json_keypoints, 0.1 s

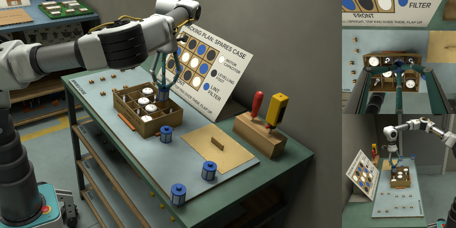R 587 -161 154, 0 0 -100, -34 -94 0, 11, tips 0 -12 198, 11 6 199, -9 6 198. Base. Camera 111 -1102 764, 39 72 -57, 90 -44 7
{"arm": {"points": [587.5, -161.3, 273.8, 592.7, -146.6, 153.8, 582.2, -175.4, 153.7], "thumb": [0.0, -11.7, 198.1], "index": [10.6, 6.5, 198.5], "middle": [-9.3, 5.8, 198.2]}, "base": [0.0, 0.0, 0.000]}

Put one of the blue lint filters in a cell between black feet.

{"arm": {"points": [587.1, -160.8, 242.4, 590.4, -151.2, 122.5, 583.6, -170.0, 122.4], "thumb": [0.0, -1.4, 193.9], "index": [-4.9, -2.6, 192.0], "middle": [6.5, -1.7, 192.2]}, "base": [0.0, -0.2, 0.000]}
